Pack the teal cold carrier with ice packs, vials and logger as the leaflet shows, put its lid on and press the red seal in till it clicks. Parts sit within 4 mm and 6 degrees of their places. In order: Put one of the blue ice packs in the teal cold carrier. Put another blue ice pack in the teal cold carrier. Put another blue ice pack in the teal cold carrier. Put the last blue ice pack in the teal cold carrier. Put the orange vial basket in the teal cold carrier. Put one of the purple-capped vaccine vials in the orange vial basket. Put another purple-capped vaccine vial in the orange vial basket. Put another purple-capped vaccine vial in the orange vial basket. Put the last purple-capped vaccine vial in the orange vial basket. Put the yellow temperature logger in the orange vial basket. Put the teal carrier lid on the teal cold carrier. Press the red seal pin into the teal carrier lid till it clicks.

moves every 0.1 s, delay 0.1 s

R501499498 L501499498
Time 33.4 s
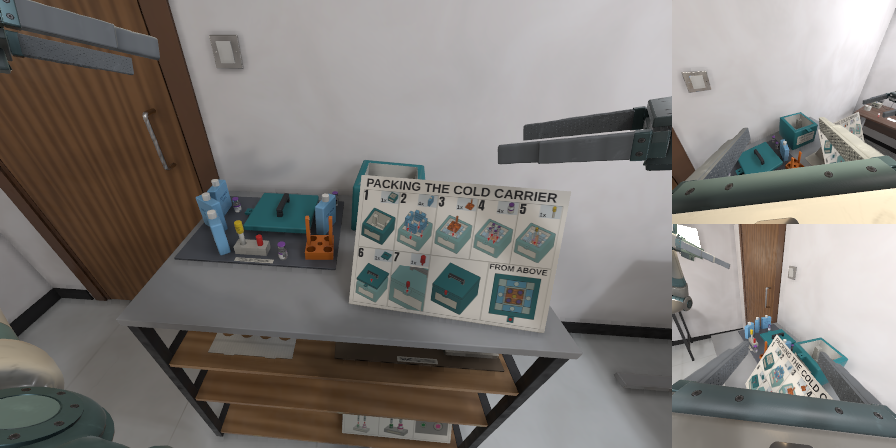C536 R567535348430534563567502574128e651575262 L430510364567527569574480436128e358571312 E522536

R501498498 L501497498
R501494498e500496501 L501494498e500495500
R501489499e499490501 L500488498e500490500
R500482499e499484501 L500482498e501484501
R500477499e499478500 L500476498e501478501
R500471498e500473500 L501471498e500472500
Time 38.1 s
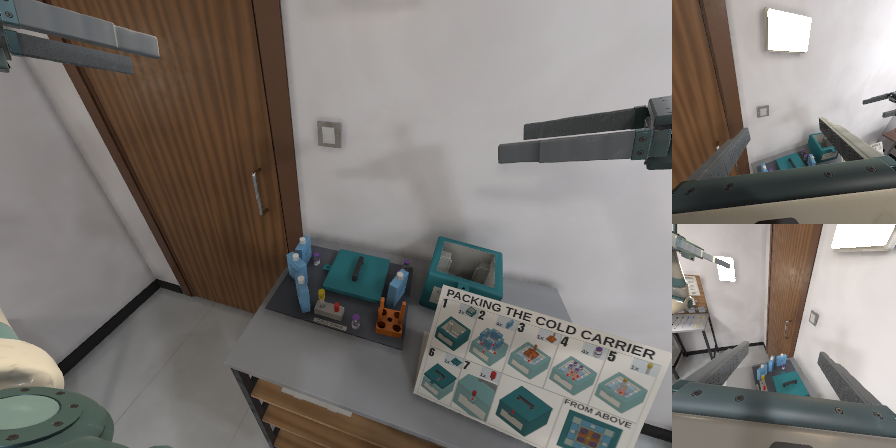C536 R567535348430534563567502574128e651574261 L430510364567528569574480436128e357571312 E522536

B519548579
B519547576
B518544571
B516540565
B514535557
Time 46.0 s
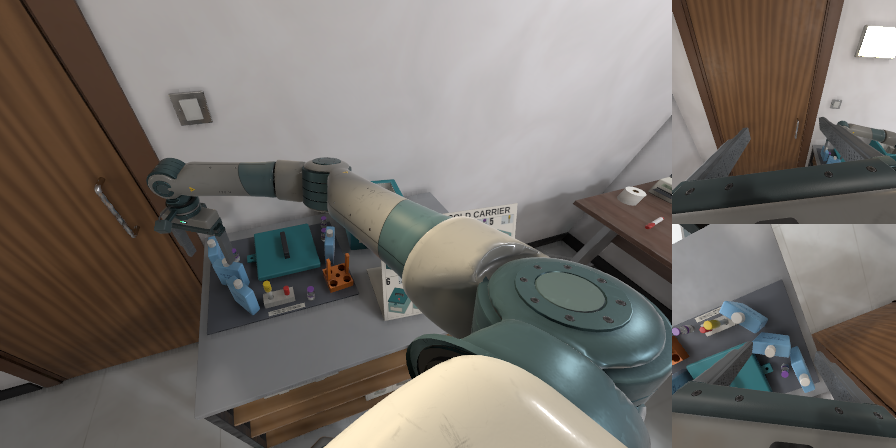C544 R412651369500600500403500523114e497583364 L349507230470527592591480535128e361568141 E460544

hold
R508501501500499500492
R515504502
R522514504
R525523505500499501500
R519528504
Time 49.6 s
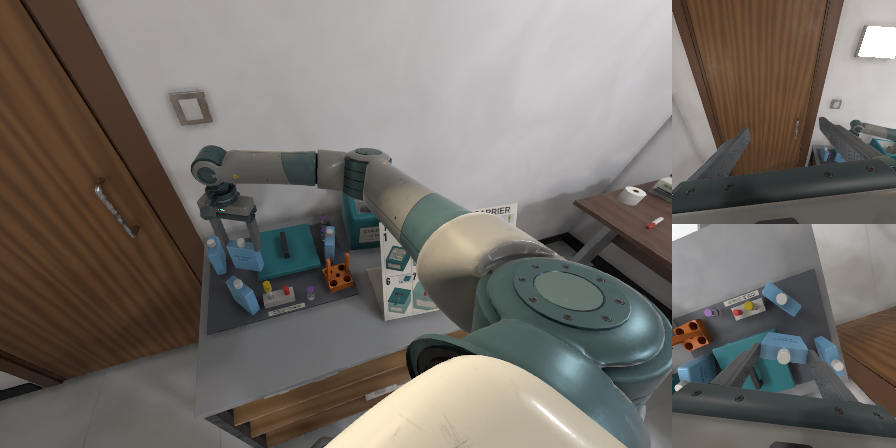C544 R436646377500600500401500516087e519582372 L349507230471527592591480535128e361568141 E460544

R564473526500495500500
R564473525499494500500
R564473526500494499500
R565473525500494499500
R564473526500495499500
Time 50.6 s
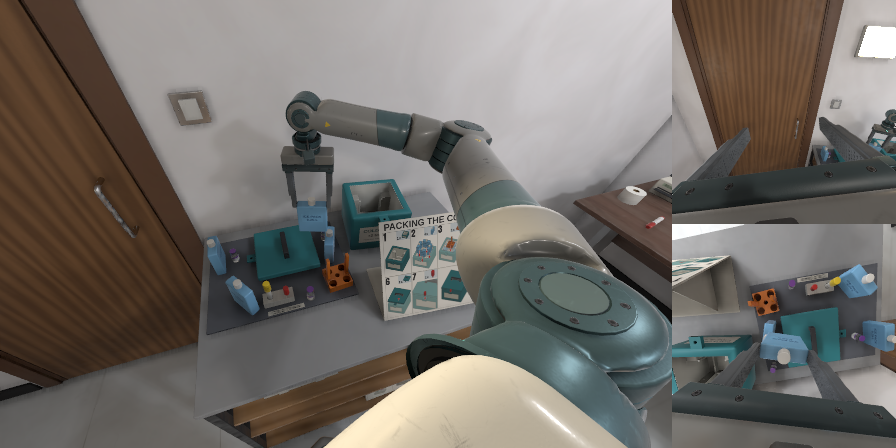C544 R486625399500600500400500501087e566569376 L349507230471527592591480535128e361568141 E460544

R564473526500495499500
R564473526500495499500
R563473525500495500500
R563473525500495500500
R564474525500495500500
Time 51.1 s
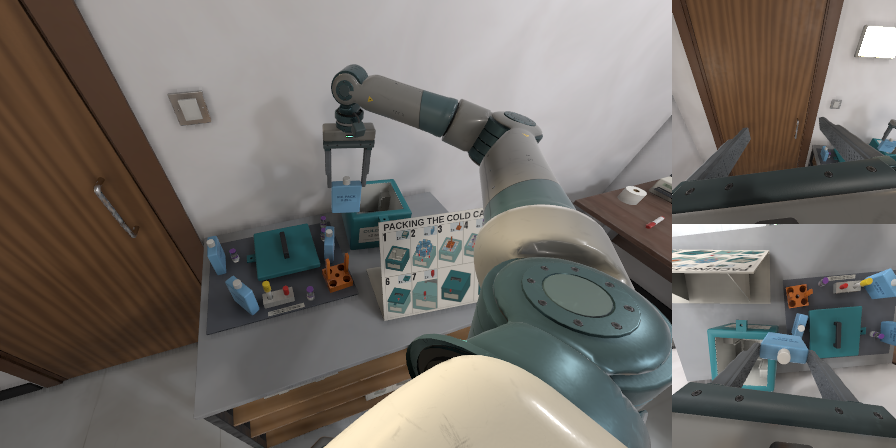C544 R511615410499600500400499493087e584563371 L349507230471527592591480535128e361568141 E460544

R564478525500494500500
R563486525501494500500
R552506520
R538524515501497499500
R522532508
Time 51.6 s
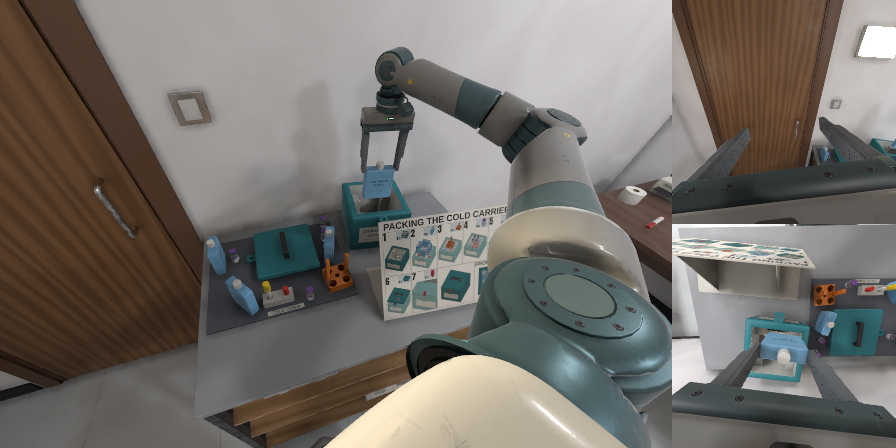C544 R535610420499600500401499486087e597560365 L349507230470527592591480535128e360568141 E460544

R510529504
R504520500
R501512498
hold
hold
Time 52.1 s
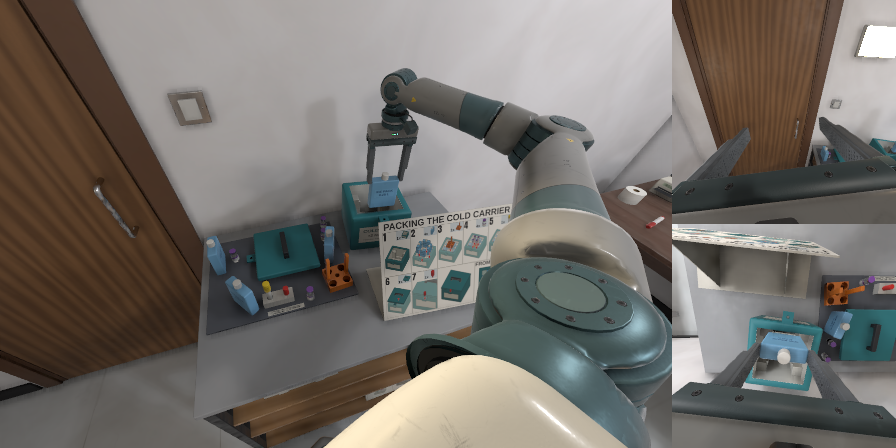C544 R539621421500600500401500485087e601562363 L349507230470527592591480535128e361568141 E460544

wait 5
R500498498
hold
hold
R500498499
hold
hold
hold
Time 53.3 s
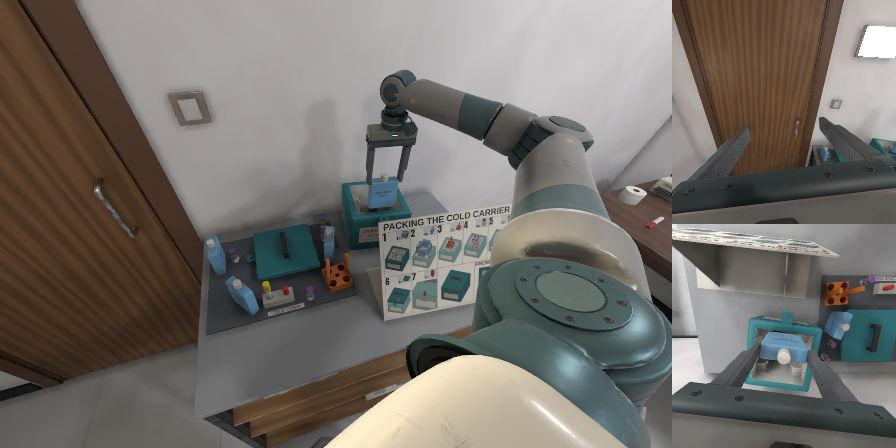C544 R538621421500600500401500485087e601562363 L349507230470527592591480535128e360568141 E460544

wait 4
R500504499
R500511498499500500500
R500524498e499504500
R500534498e499505500
R501538498
R501538498
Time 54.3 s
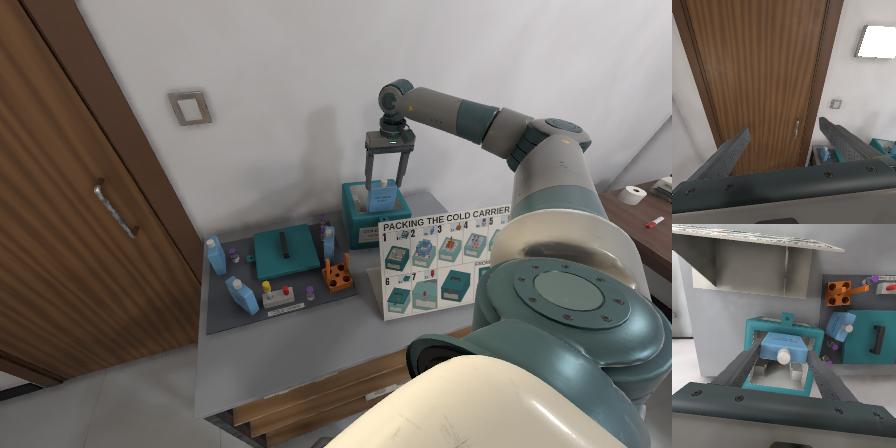C544 R538628421500600499401500485087e600564363 L349507230470527592591480535128e360568141 E460544

R501540498
R501544498
R501547498
R501547499
R500539499
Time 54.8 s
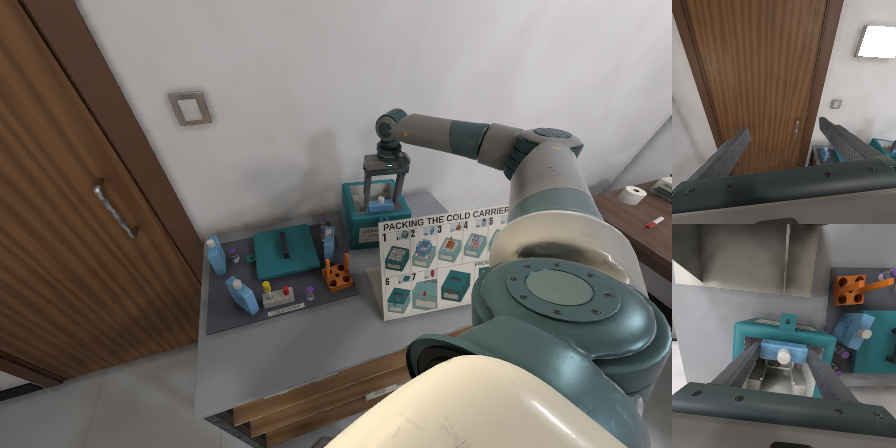C544 R538646421500600499401500485087e600568363 L349507230470527592591480535128e360568141 E460544

R500530499
R501518499
R501510499
R501504498
hold
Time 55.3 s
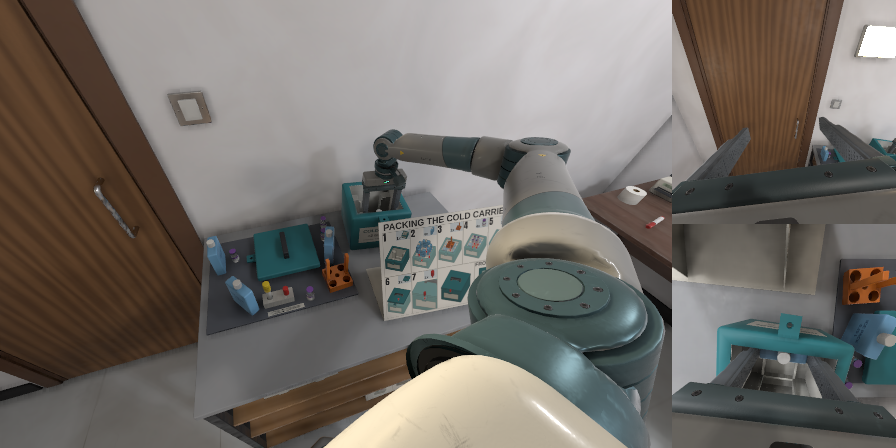C544 R538659421500600499401500485087e598572363 L349507230470527592591480535128e360568141 E460544

R500499499
hold
hold
R500499499500500500510
hold
hold
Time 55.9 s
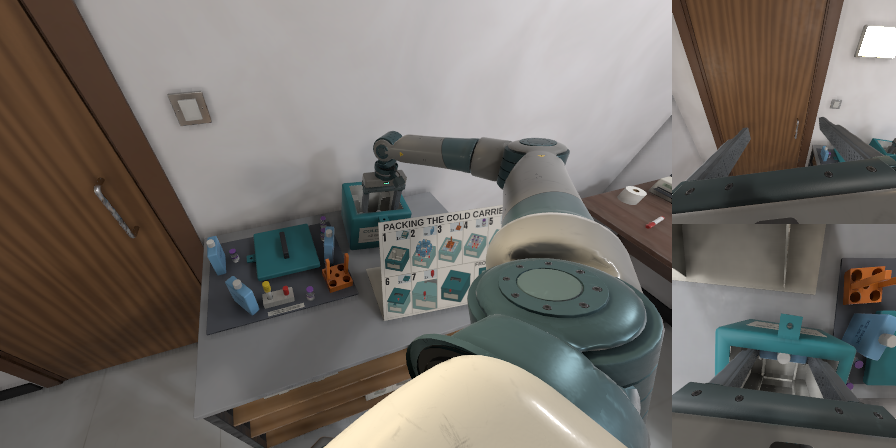C544 R538659421500600499401500485097e598572363 L349507230470527592591480535128e360568141 E460544

hold
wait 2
R501492499
R501483499
R500467499
R498453497500501500517
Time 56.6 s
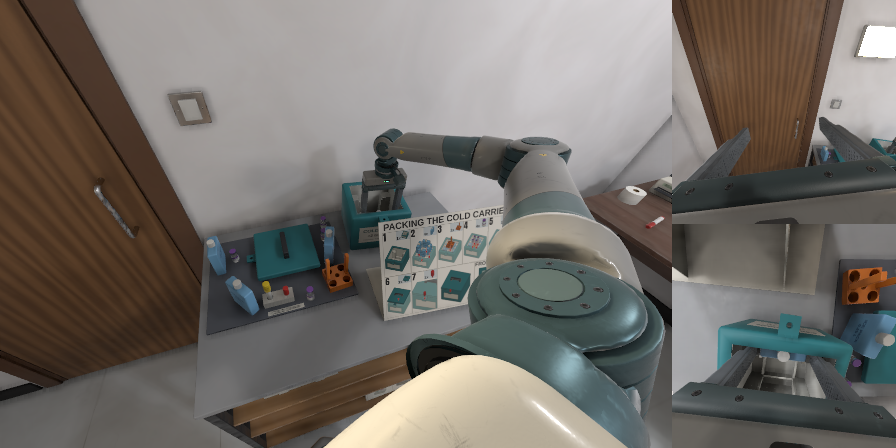C544 R538656421500600499401500485097e598572363 L349507230470527592591480535128e360568141 E460544

R490443492500503500500
R479440485500505500500
R464452475500508500500
R452467467500510500500
R443485462500512500500e474502514
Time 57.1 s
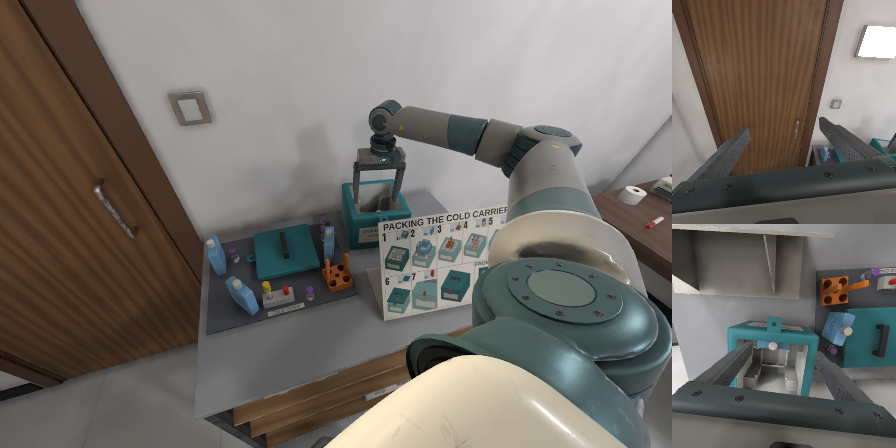C544 R531636416500600500400500491114e599567364 L349507230470527592591480535128e360568142 E460544

R439496460499513500500e468505516
R438503458499513500500
R438506458499513500500
R439507458500513500500
R439507458500514501500
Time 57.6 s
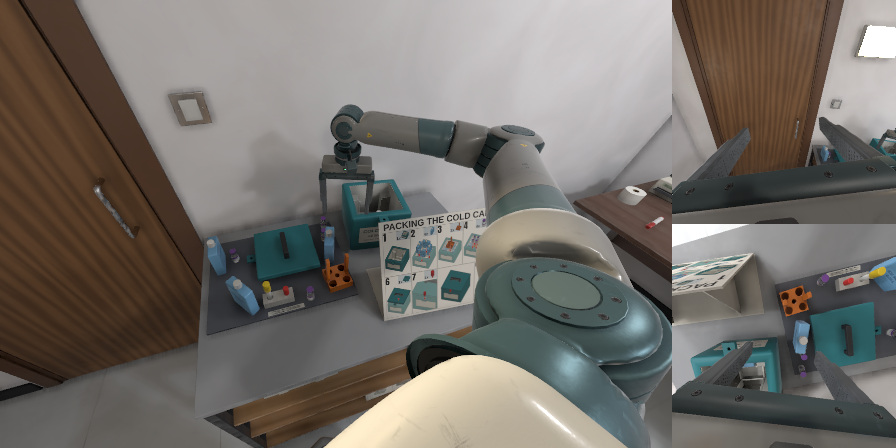C544 R506635400500600500400500509114e587569369 L349507230470527591591480535128e361568142 E460544

R438507458500514501500
R438506458500513501500
R438507458500513500500
R438507459500513500500
R438507459500513500500e438512507
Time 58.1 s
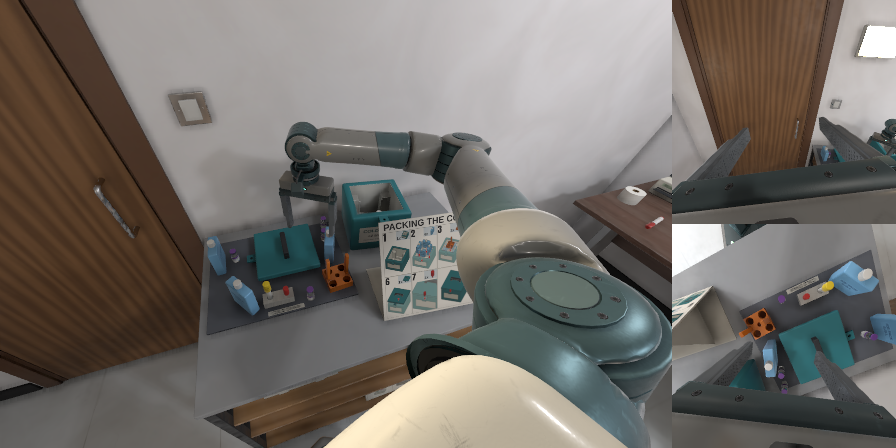C544 R481638383500600500404500528114e568575375 L349507230470527591591480535128e361568142 E460544

R439506459500513501500
R438506458500513501500
R439506458500514501500
R438507458500514501500
R439508459500513501500
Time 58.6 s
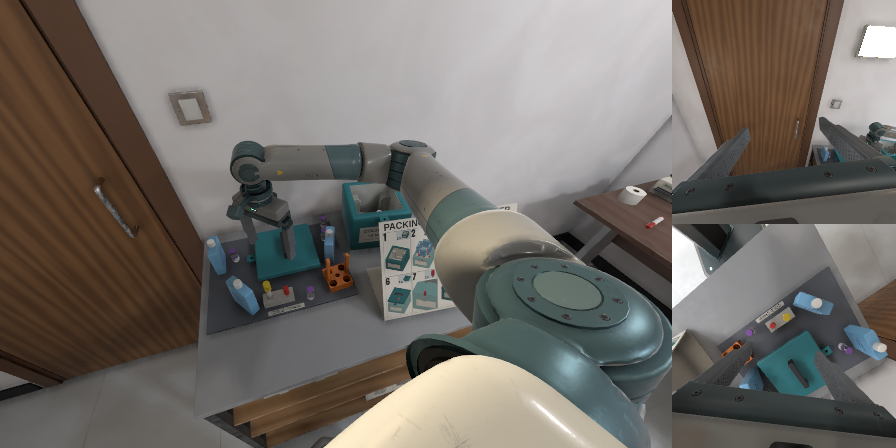C544 R455641366500600500411500546114e542580376 L349507230470527591591480535128e361568141 E460544

R443511461500512501500
R449514466500511501500
R465518476500508501500
R481521486
R494518495
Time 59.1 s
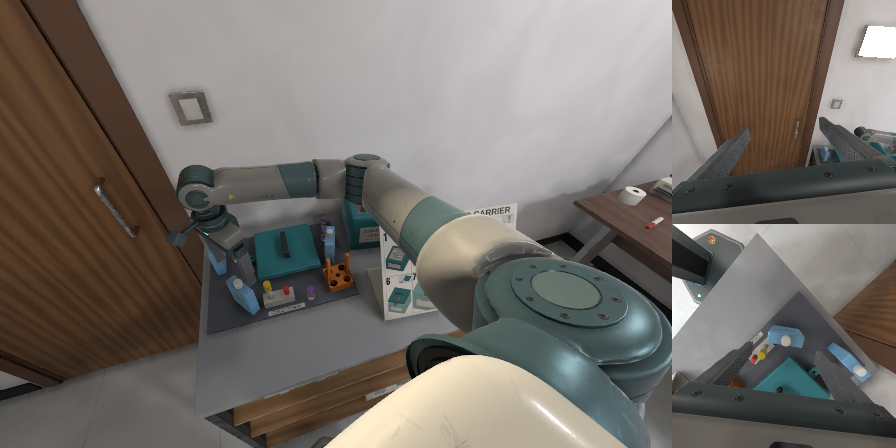C544 R435646353500600500419500559114e519585371 L349507230470527592591480535128e361568141 E460544

R500513498
hold
R501502500500500500500
hold
R501499500
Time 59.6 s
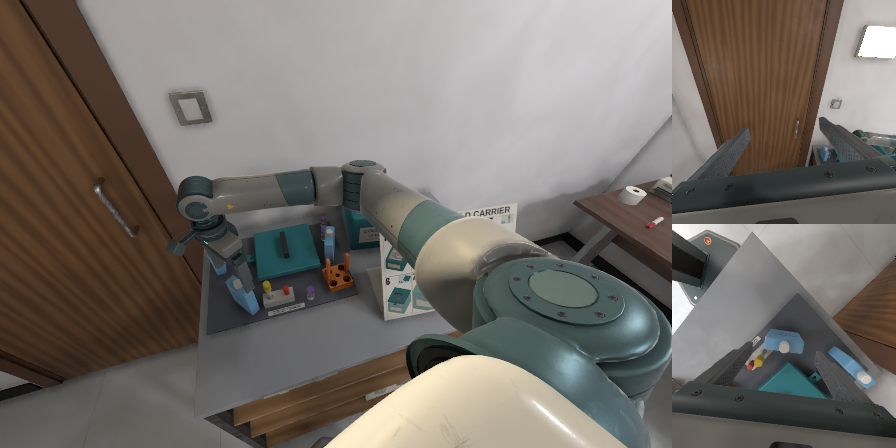C544 R433651352500600500420500560114e517588370 L349507230470527592591480535128e361568141 E460544

hold
hold
hold
hold
R503500500
hold
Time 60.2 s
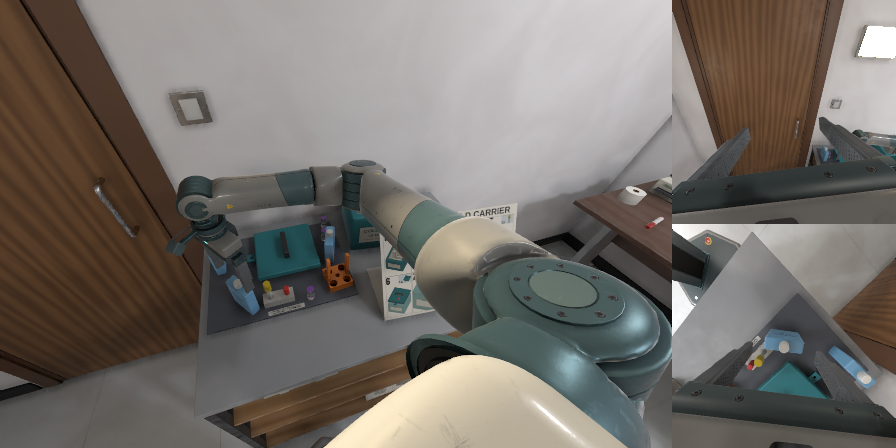C544 R433651352500600500420500560114e517588370 L349507230470527592591480535128e361568141 E460544

hold
R502499500
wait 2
R501504500
R501510500
R501520500
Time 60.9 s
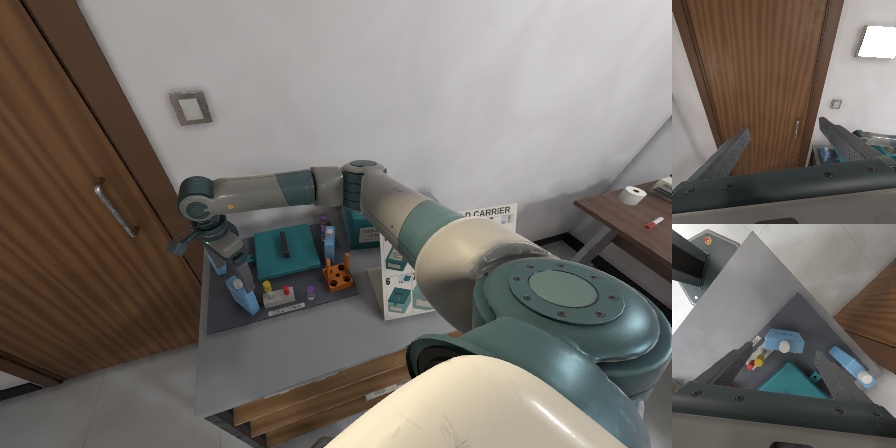C544 R434652352500600500420500560114e517588370 L349507230470527592591480535128e361568141 E460544

R501526500
R501527500
R501523500
R501515500
R501509500
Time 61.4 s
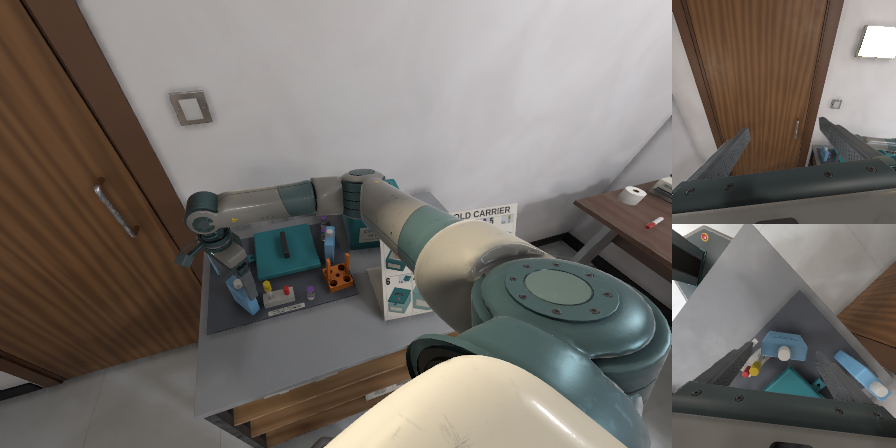C544 R434661352500600500420500560114e517593368 L349507230470527592591480535128e361568141 E460544

hold
R502502500
hold
R502500500500500500460
R502499500500500500460
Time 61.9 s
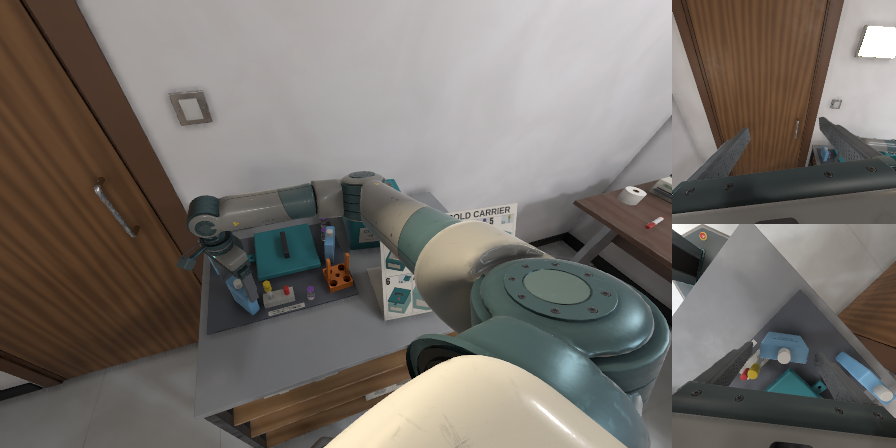C544 R434663352500600500420500560111e517594368 L349507230470527592591480535128e361568141 E460544

R501499500500500500460
R501499500500500500490
R501499500500500500490
R501499500500500500490
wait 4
R502492499
R502483499
R501466500
R502451500
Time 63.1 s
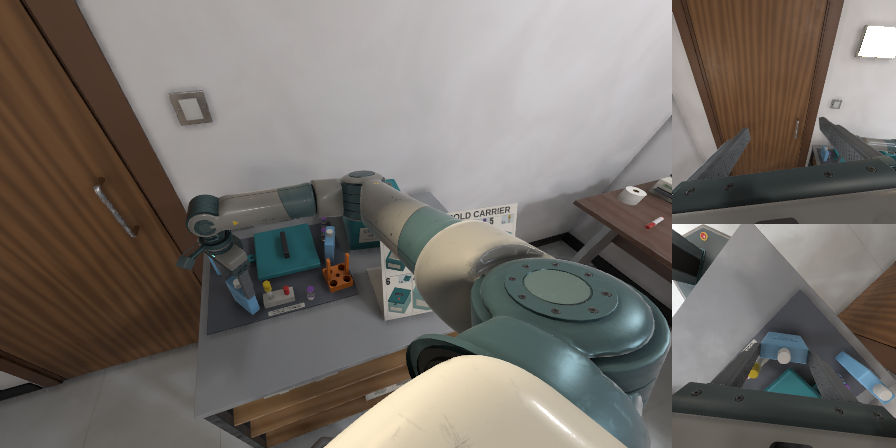C544 R434662352500600500420500560087e517593368 L349507230470527592591480535128e361568141 E460544

R503437502
R507430505500499501500
R515430513500497500500
R524436522500495500500e521457515
R535448533500492500500e534457516
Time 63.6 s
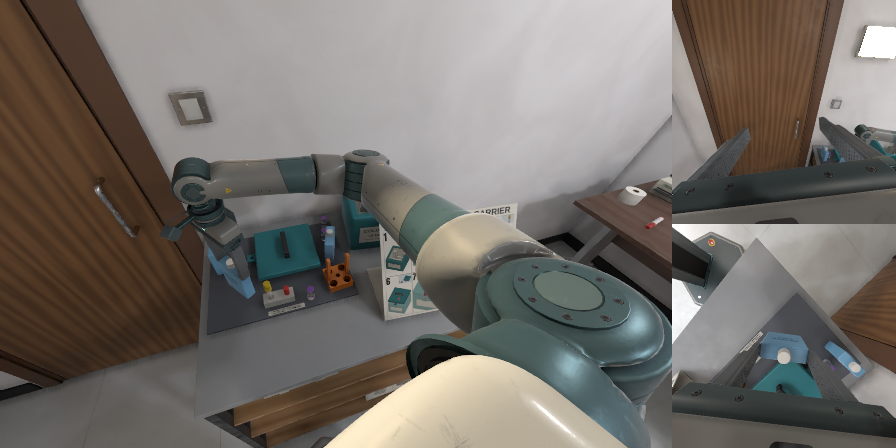C544 R435639354500600500419500559087e518581372 L349507230470527592591480535128e361568141 E460544

R544461541500491500500e546463515
R550475547500489500500
R553485550500489500500
R554491552500488500500
R555493553500488500500
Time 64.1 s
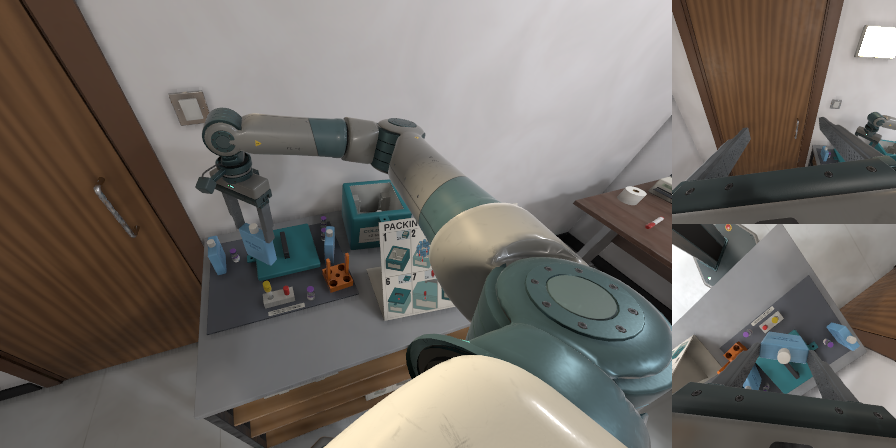C544 R451624370500600500412500548087e536568378 L349507230471527592591480535128e361568141 E460544

R555494552500488500500
R555494552500488500500
R555494552500489500500
R555494552501489499500
R555494552501489499500
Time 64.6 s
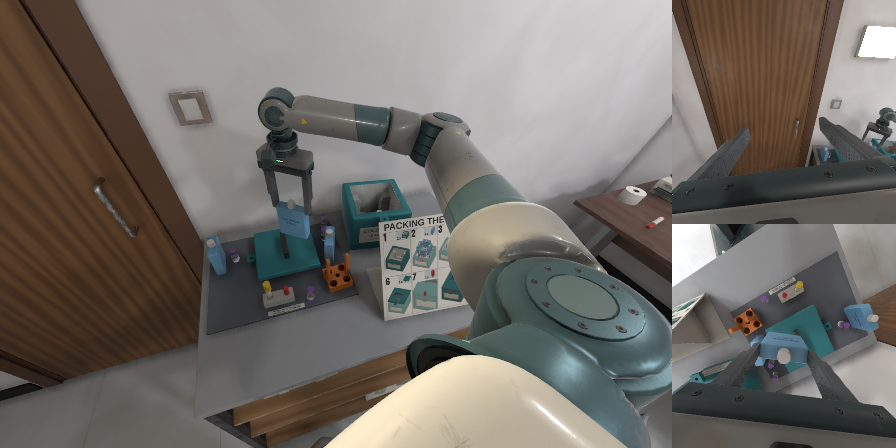C544 R473622391499600499405500532087e557566378 L349507230471527592591480535128e361568141 E460544

R555494552501488500500
R555493552500488500500
R555493552501488500500
R554493552501488500500
R554494551501488500500
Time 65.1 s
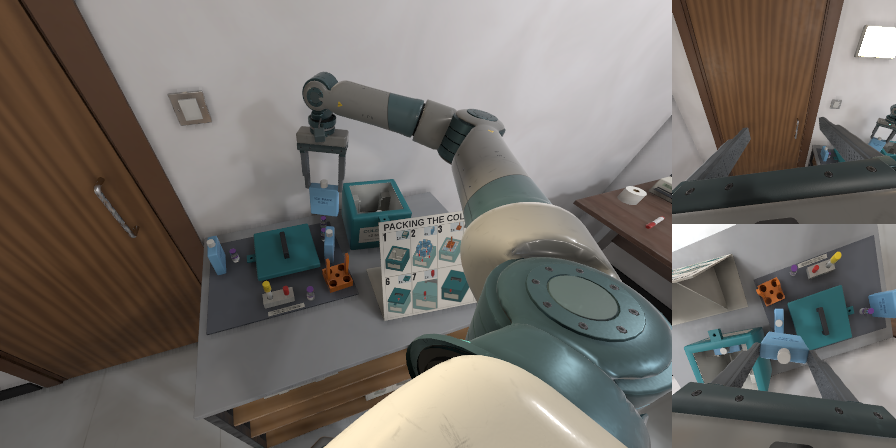C544 R494620413500600499401500516087e571564375 L349507230471527592591480535128e361568141 E460544

R554494551501488500500
R554494551501488500500
R554494552501488499500
R554494551501489499500
R551495549501489499500
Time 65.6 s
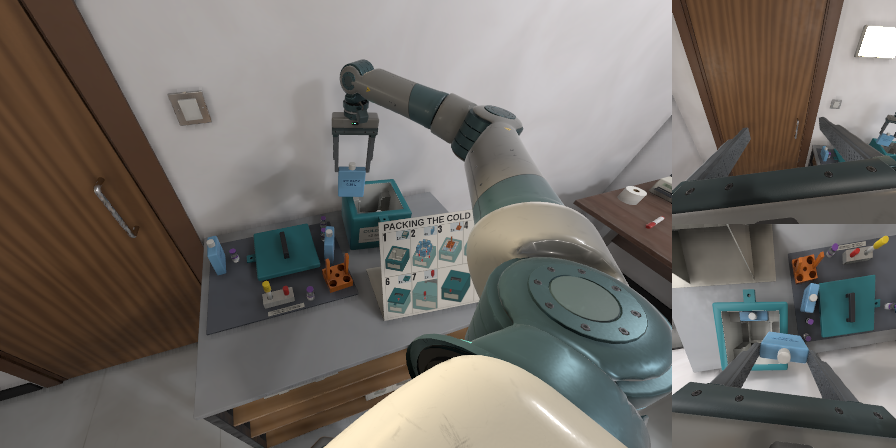C544 R516618434499600499400499499087e576561374 L349507230470527592591480535128e361568141 E460544

R547498545501490500500
R536504534501492500500
R524508522501495499500
R511510510501497499500
R504508503
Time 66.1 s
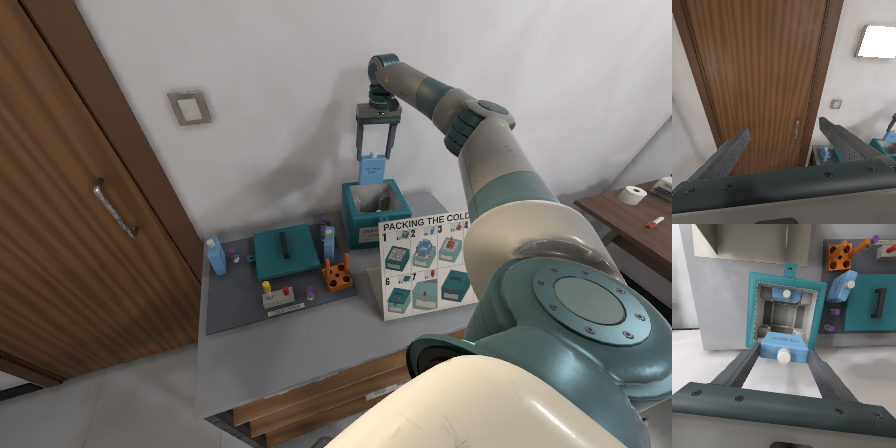C544 R533619451499600499401499486087e571560375 L349507230470527592591480535128e360568141 E460544

hold
hold
hold
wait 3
R499498497
hold
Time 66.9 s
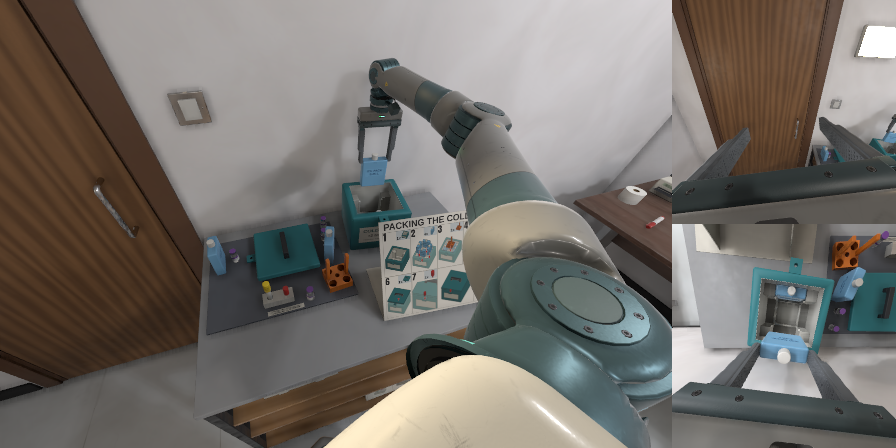C544 R534622452500600500401500485087e571561375 L349507230470527592591480535128e361568141 E460544

hold
hold
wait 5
R500503499
R500511500
R500524500
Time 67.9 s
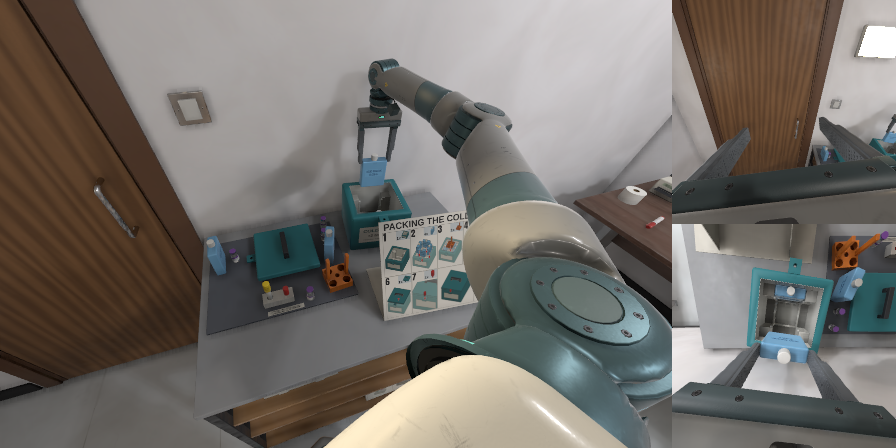C544 R534622452500600500401500485087e571561375 L349507230470527592591480535128e361568141 E460544

R500534500
R500538500501500500500
R501537499
R501539499
R501543498
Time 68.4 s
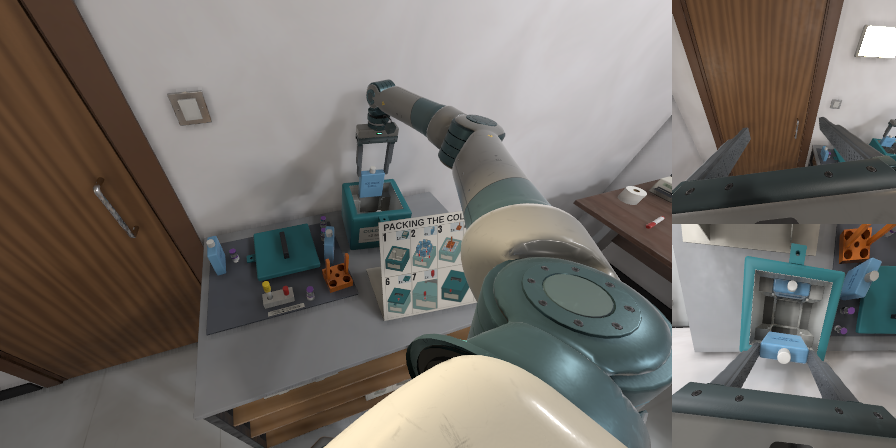C544 R534636452500600500401500485087e570566375 L349507230470527592591480535128e361568141 E460544

R500548498
R500547499
R501539499
R501529499
R501518498
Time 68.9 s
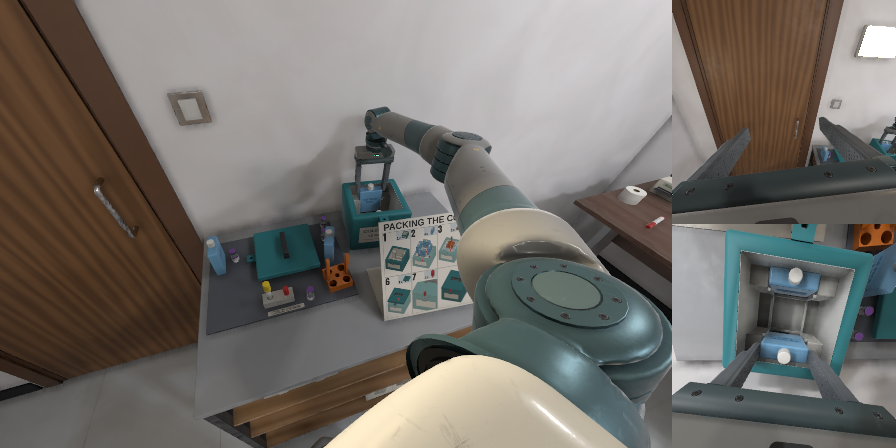C544 R534655452500600500401500485087e567575374 L349507230470527592591480535128e361568141 E460544

R501510498
hold
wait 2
R500498499
hold
hold
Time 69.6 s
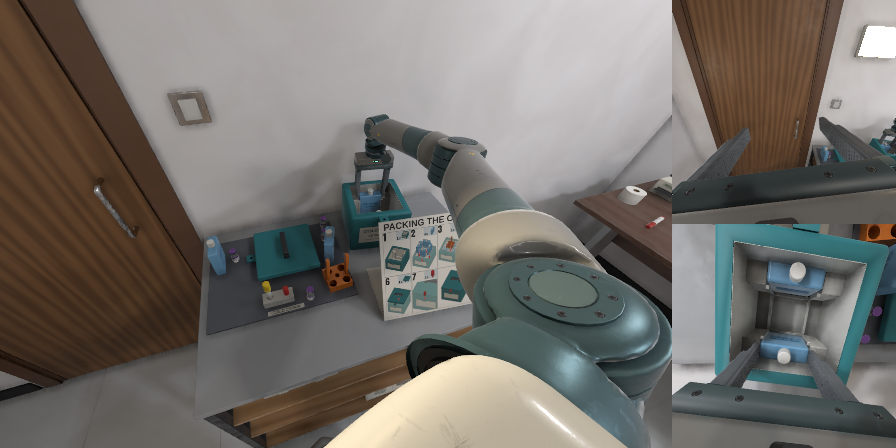C544 R534659452500600501401500485087e566577374 L349507230470527592591480535128e361568141 E460544

R500498499500500500510
hold
hold
hold
R501500499
hold
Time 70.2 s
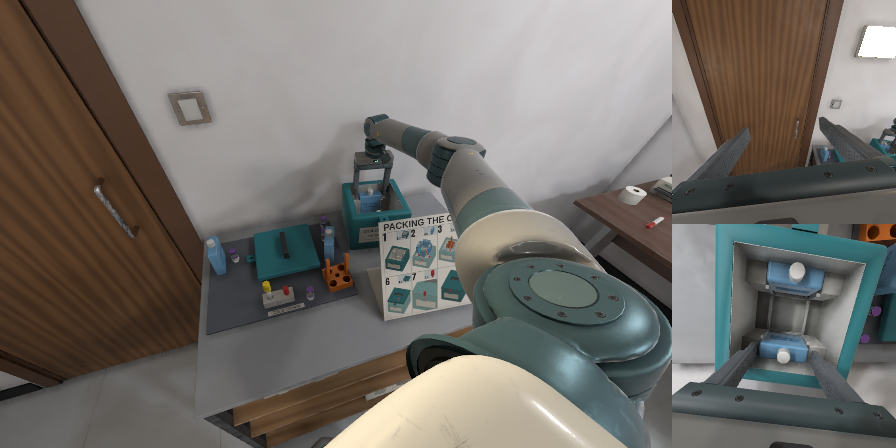C544 R533659453500600500401500485097e566577375 L349507230470527592591480535128e361568141 E460544

hold
hold
R501493498
R501484498
R500469499
R497456497500501500517
